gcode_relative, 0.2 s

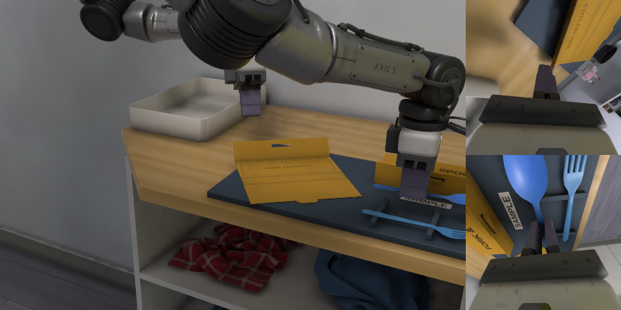R 604 -318 60, 0 0 -100, -66 -75 0, 10. L 461 33 94, -7 -42 -91, -15 -89 42, 0. Base. Camera 112 -954 421, 28 88 -38, 95 -30 0

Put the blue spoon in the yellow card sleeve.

T1 G91 G1 X-8.4 Y14.2 Z17.8 A0.0 B0.0 C1.5 S9.0
T2 G91 G1 X0.0 Y0.0 Z0.0 A0.0 B0.0 C0.0 S0.1
